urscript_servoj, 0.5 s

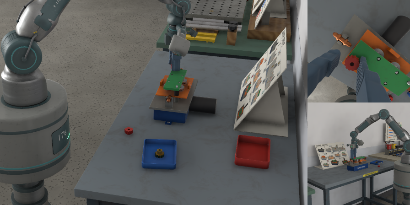R joints -36 34 95 -1 51 -167, 498 336 146, 0 -1 -100, 39 -92 1, 40. Torso joints 208. Base. Camera 867 -1450 941, -22 86 -46, 97 25 2
servoj([-0.6281, 0.5868, 1.6625, -0.0110, 0.8935, -2.9095])
rq_move(141)
set_torso([0.208])
set_base([0.000, 0.000, 0.0000])

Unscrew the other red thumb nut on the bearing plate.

servoj([-0.6329, 0.5612, 1.7078, -0.0026, 0.8684, -2.1403])
set_base([0.000, 0.000, -0.0001])
